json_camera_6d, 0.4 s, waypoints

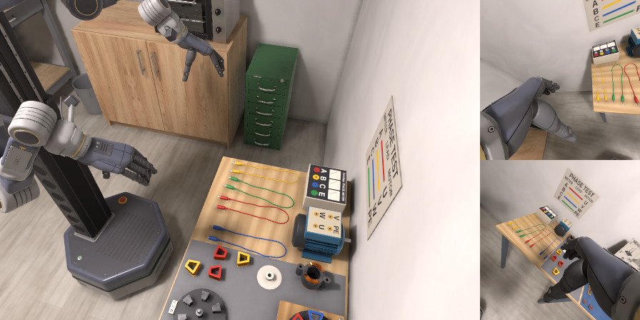R -271 33 793, 7 59 80, 100 -7 -4, 92, tips 15 -12 123, 19 106 124, 4 85 123, -13 91 122, -28 98 105. L -118 -271 1033, 2 75 66, -96 19 -19, 96, tips 15 12 123, 21 -106 124, 4 -106 125, -13 -107 122, -28 -104 102. Base. Camera 1743, 1 -67 -74
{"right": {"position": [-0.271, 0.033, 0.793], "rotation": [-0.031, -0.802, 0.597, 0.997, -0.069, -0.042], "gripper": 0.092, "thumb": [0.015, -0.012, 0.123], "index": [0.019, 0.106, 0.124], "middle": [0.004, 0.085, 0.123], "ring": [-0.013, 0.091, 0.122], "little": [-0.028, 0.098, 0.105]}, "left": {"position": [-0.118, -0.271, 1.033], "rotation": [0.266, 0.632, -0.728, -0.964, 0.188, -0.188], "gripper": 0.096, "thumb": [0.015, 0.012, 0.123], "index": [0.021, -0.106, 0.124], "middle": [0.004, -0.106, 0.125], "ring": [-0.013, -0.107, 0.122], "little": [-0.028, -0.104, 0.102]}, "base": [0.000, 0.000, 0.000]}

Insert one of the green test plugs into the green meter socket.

{"right": {"position": [-0.272, 0.033, 0.793], "rotation": [-0.031, -0.802, 0.597, 0.997, -0.070, -0.043], "gripper": 0.072, "thumb": [0.015, -0.012, 0.123], "index": [0.016, 0.106, 0.124], "middle": [0.006, 0.043, 0.079], "ring": [-0.010, 0.039, 0.071], "little": [-0.021, 0.039, 0.060]}, "left": {"position": [-0.118, -0.271, 1.033], "rotation": [0.266, 0.631, -0.728, -0.964, 0.189, -0.188], "gripper": 0.096, "thumb": [0.015, 0.012, 0.123], "index": [0.021, -0.106, 0.124], "middle": [0.004, -0.106, 0.125], "ring": [-0.013, -0.107, 0.122], "little": [-0.028, -0.104, 0.102]}, "base": [0.000, 0.000, 0.000]}
